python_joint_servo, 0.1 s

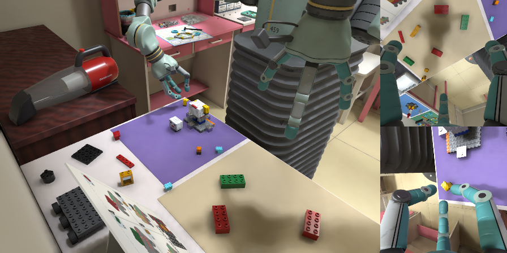R joints 91 47 -112 104 -86 85 -124, 374 -192 61, -44 30 -85, 70 -48 -53, 28, tips 0 -22 146, 19 11 147, -19 11 147. L joints 121 53 -100 96 -116 128 -92, 471 324 321, 0 0 -100, 0 -100 0, 142, tips 0 82 147, 71 -41 147, -71 -41 147. Torso joints 305. Base. Camera 860 542 577, -47 -64 -61, -82 57 2
right.servo_j([1.590, 0.823, -1.947, 1.817, -1.495, 1.490, -2.172])
right.gripper.move(0.028)
right.move_thumb(0.000, -0.022, 0.146)
right.move_index(0.019, 0.011, 0.147)
right.move_middle(-0.019, 0.011, 0.147)
left.servo_j([2.112, 0.922, -1.749, 1.678, -2.021, 2.238, -1.606])
left.gripper.move(0.142)
left.move_thumb(0.000, 0.082, 0.147)
left.move_index(0.071, -0.041, 0.147)
left.move_middle(-0.071, -0.041, 0.147)
torso.move(0.305)
base.move(0.000, 0.000, 0.000)

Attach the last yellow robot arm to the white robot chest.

right.servo_j([1.585, 0.822, -1.946, 1.817, -1.495, 1.485, -2.169])
right.gripper.move(0.029)
right.move_thumb(0.000, -0.023, 0.147)
